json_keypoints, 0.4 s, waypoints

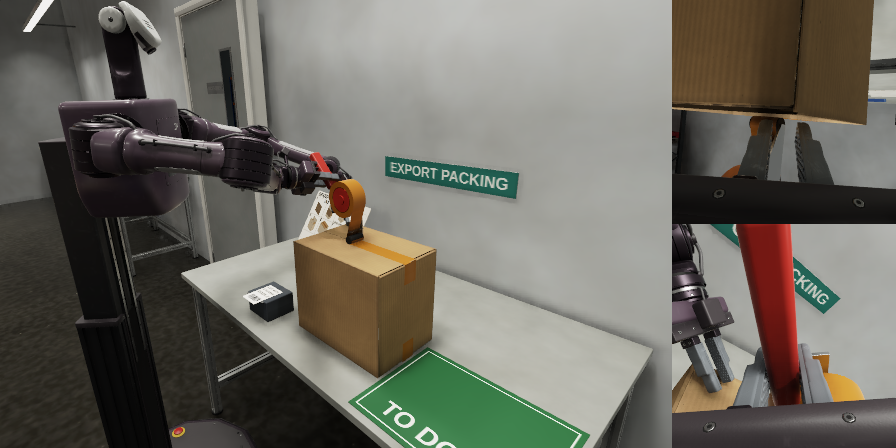R 549 151 469, 88 43 -19, 43 -57 70, 22. L 612 199 317, 10 -90 -42, 99 11 0, 20. Base. Camera 495 -1042 725, 5 95 -32, 100 -6 -3
{"right": {"points": [443.6, 99.2, 492.0, 540.1, 163.0, 454.2, 558.2, 139.3, 483.5]}, "left": {"points": [600.6, 307.8, 367.6, 631.9, 201.6, 317.4, 592.3, 197.4, 317.4]}, "base": [0.0, 0.0, 0.000]}

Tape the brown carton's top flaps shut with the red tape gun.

{"right": {"points": [423.7, 126.0, 489.8, 524.6, 183.8, 458.3, 533.5, 172.5, 472.3]}, "left": {"points": [600.9, 307.0, 357.6, 632.1, 200.7, 307.4, 592.5, 196.5, 307.4]}, "base": [0.0, 0.1, 0.000]}
